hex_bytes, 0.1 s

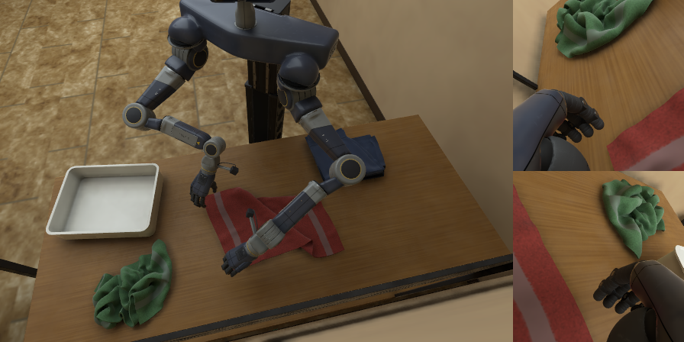R -209 1010 467, 0 100 0, -53 0 -85, 59, tips 15 10 125, 21 84 126, 4 83 126, -13 84 122, -28 86 109. L -79 1010 220, 0 100 0, 92 0 39, 59, tips 15 -10 125, 21 -84 126, 4 -83 125, -13 -84 122, -27 -86 109. Base. Camera 1079, -1 86 50, 100 1 0

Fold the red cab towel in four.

8087F37F58018028DB6288008008008008008008008008008008008008008008008008008007FF7FE7EF639800800800800800800800800800800800800800800800800800800
